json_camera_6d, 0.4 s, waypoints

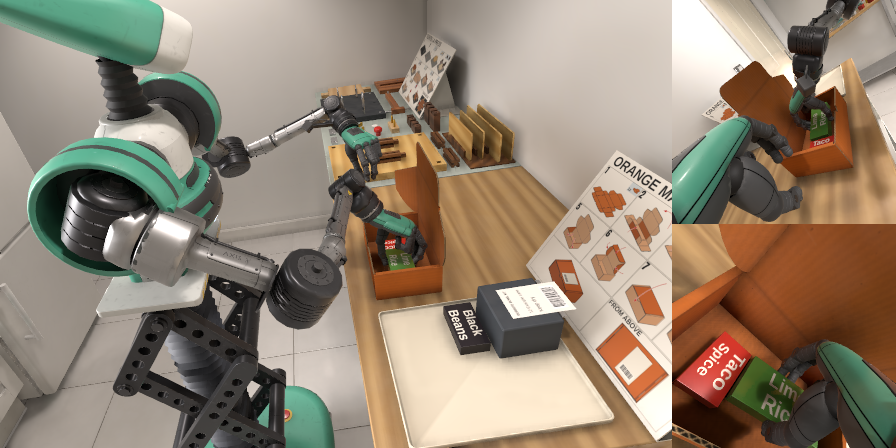R 151 80 1014, 13 92 37, 99 -13 -2, 51, tips 16 11 124, 23 77 126, 6 77 126, -10 42 56, -22 41 51. L 79 -127 1154, 29 94 17, -36 -6 93, 36, tips 15 -21 124, 24 -73 125, 6 -73 125, -10 -40 66, -21 -39 59. Base. Camera 1549, -12 -83 -54
{"right": {"position": [0.151, 0.080, 1.014], "rotation": [-0.029, -0.368, 0.929, 0.991, -0.130, -0.021], "gripper": 0.051, "thumb": [0.016, 0.011, 0.124], "index": [0.023, 0.077, 0.126], "middle": [0.006, 0.077, 0.126], "ring": [-0.010, 0.042, 0.056], "little": [-0.022, 0.041, 0.051]}, "left": {"position": [0.079, -0.127, 1.154], "rotation": [-0.888, 0.330, -0.319, -0.358, -0.062, 0.932], "gripper": 0.036, "thumb": [0.015, -0.021, 0.124], "index": [0.024, -0.073, 0.125], "middle": [0.006, -0.073, 0.125], "ring": [-0.010, -0.040, 0.066], "little": [-0.021, -0.039, 0.059]}, "base": [0.000, 0.000, 0.000]}

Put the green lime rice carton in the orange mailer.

{"right": {"position": [0.153, 0.090, 1.015], "rotation": [-0.046, -0.490, 0.871, 0.992, -0.126, -0.019], "gripper": 0.036, "thumb": [0.016, 0.024, 0.123], "index": [0.023, 0.071, 0.125], "middle": [0.006, 0.071, 0.124], "ring": [-0.010, 0.042, 0.056], "little": [-0.022, 0.041, 0.051]}, "left": {"position": [0.077, -0.128, 1.154], "rotation": [-0.888, 0.330, -0.319, -0.358, -0.062, 0.932], "gripper": 0.038, "thumb": [0.015, -0.021, 0.124], "index": [0.024, -0.073, 0.125], "middle": [0.006, -0.073, 0.125], "ring": [-0.010, -0.040, 0.066], "little": [-0.021, -0.039, 0.059]}, "base": [0.000, 0.000, -0.001]}
